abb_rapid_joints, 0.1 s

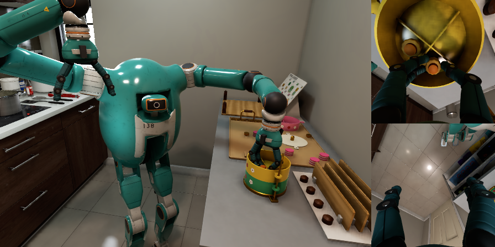R joints 109 95 -56 119 129 -113 -31, 288 -301 357, 0 0 -100, 0 100 0, 126, tips 0 -75 146, 12 74 147, -12 74 147. L joints 89 51 -74 74 -88 87 47, 562 206 93, 0 0 -100, 100 8 0, 25, tips 0 23 145, 12 -16 147, -12 -22 146. Torso joints 481. Base. Camera 984 -420 519, -77 52 -36, 55 83 3
T_ROB_R: MoveAbsJ [108.9,95.1,-55.8,118.9,128.6,-112.6,-31.0], vmax, fine, tool0;
T_ROB_R: g_MoveTo 126.1;
T_ROB_R: Set_thumb [0.0,-74.9,145.6];
T_ROB_R: Set_index [11.5,73.6,146.7];
T_ROB_R: Set_middle [-11.5,73.6,146.7];
T_ROB_L: MoveAbsJ [89.2,50.6,-73.5,73.9,-87.9,87.3,46.5], vmax, fine, tool0;
T_ROB_L: g_MoveTo 25.0;
T_ROB_L: Set_thumb [0.0,23.3,145.4];
T_ROB_L: Set_index [11.5,-16.1,146.9];
T_ROB_L: Set_middle [-11.5,-21.6,146.4];
Set_torso [480.9];
Set_base [0.0,0.0,0.0];

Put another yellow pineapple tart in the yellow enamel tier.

T_ROB_L: g_MoveTo 30.0;
T_ROB_L: Set_thumb [0.0,26.3,145.4];
T_ROB_L: Set_index [11.5,-19.1,146.9];
T_ROB_L: Set_middle [-11.5,-25.6,146.4];
Set_base [0.0,-0.1,0.0];
